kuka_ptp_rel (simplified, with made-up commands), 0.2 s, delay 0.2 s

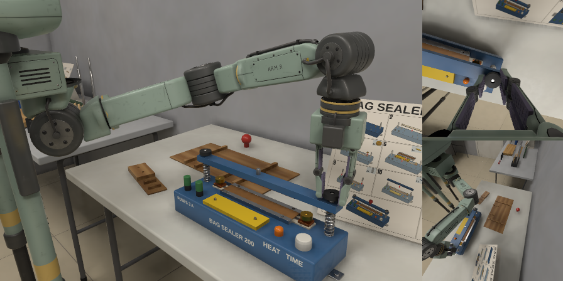R joints 25 101 80 71 -97 -103 65, 515 -533 157, 0 0 -100, 29 -96 0, 29. Torso joints 605. Base. Camera -24 -796 462, 64 70 -33, 73 -68 -4

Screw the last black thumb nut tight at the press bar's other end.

PTP_REL {A1 -0.12, A2 -0.97, A3 -1.37, A4 0.53, A5 1.27, A6 -0.86, A7 21.89}
GRIP(23.4)
